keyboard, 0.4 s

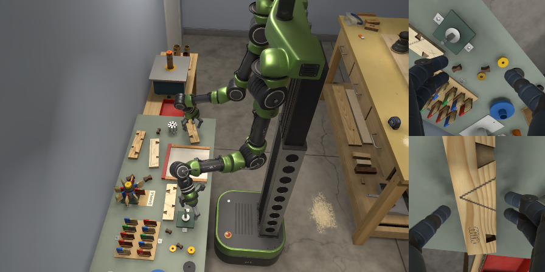R -64 1533 1516, -3 100 0, -98 -3 -21, 68, tips 0 -43 145, 12 42 147, -12 42 147. L -53 1372 821, 0 100 0, 57 0 -82, 71, tips 0 45 146, 12 -44 147, -12 -44 147. Base. Camera 1575, 1 73 68, 100 -1 0

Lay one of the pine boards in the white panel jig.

R> a1 f16 x10 thumb 0 5 0 index 0 -7 0 middle 0 -7 0
